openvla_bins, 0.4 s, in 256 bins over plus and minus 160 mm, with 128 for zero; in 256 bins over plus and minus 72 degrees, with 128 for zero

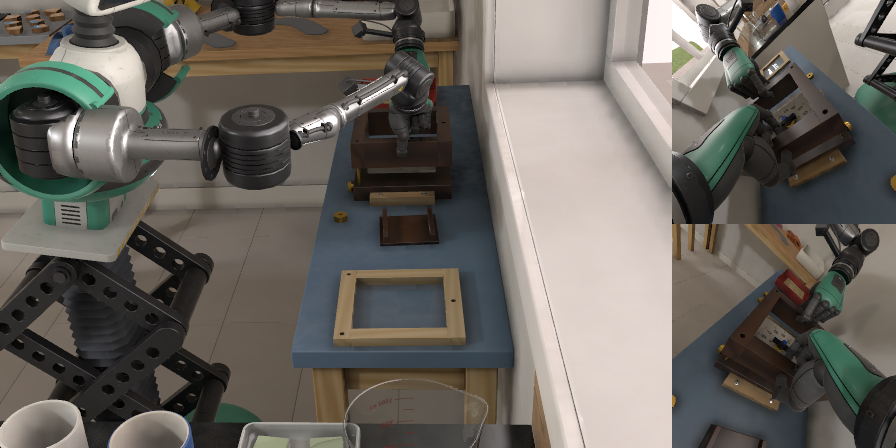R 122 -137 1533, 7 83 56, 7 -56 83, 10, tips 17 29 108, 18 63 109, 6 45 63, -10 43 56, -22 42 51. L 135 -210 1671, 6 93 35, 9 -36 93, 10, tips 17 -29 107, 18 -63 108, 7 -45 63, -10 -43 56, -22 -41 51. Base. Camera 1552, -7 -88 -47

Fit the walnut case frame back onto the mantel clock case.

129 143 135 128 128 128 0 128 128 128 128 128 128 128 128 128 128 128 128 128 128 128 129 143 136 128 128 128 0 128 128 128 128 128 128 128 128 128 128 128 128 128 128 128 128 128 128
